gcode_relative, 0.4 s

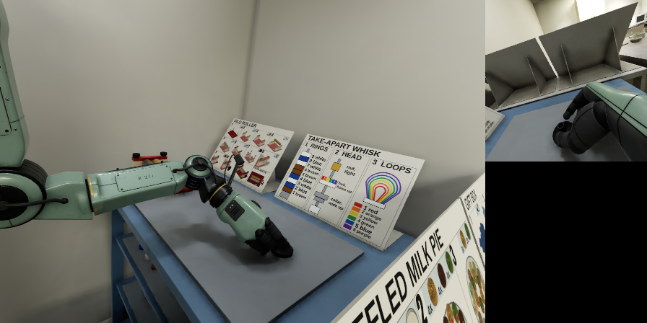R 579 -244 52, 73 -30 -62, -39 -92 0, 17, tips 19 31 148, 20 81 150, 8 53 89, -14 48 79. Base. Camera 123 -541 370, 68 69 -25, 73 -68 13

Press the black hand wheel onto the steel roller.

G91 G1 X7.2 Y-2.5 Z-9.2 A0.0 B0.0 C0.0 S17.2
